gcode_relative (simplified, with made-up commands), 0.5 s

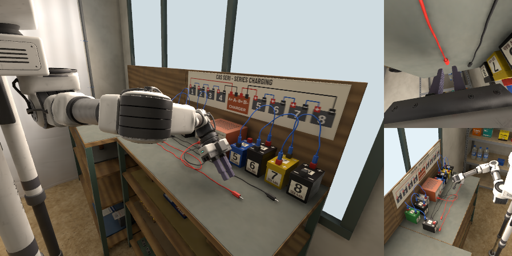R 666 -306 57, 3 -70 -71, 100 4 0, 21. Base. Camera 236 -636 410, 59 74 -33, 79 -61 4

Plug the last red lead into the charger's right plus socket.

G91 G1 X-1.6 Y-31.7 Z-35.0 A-0.8 B0.3 C0.8 S20.7
